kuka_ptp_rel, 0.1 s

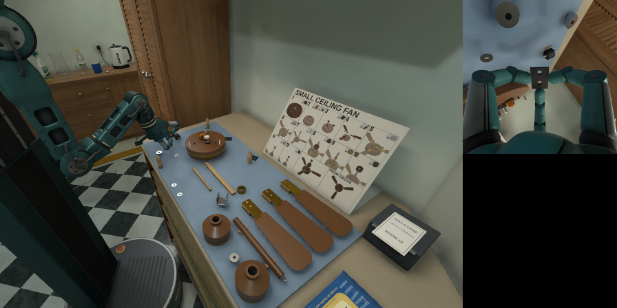R joints -45 -5 127 -5 -108 -37, 319 288 82, 28 71 -65, -3 68 73, 28, tips 0 -24 136, 21 12 136, -17 10 135. Torso joints 734. Base. Camera 536 -562 566, 4 81 -58, 100 -7 -2

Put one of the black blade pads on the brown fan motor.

PTP_REL {A1 0.65, A2 -0.21, A3 0.46, A4 2.27, A5 -1.24, A6 8.78}
GRIP(13.6)
